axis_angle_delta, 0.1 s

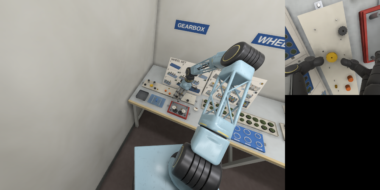R 742 -253 26, -4 3 -100, -66 75 5, 46, tips 0 -36 158, 30 124 157, 0 34 161, -30 125 157. Base. Camera 16 199 930, 63 -3 -78, -5 -100 0

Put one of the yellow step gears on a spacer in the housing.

position: 0.0 0.0 -1.5; rotation: -0.99 0.14 -0.04 0.3; gripper: 4.0; thumb: 0.0 0.3 0.0; index: 0.0 0.0 0.0; middle: 0.0 -0.4 0.0; ring: 0.0 0.1 0.0
base: 0.0 0.0 0.0
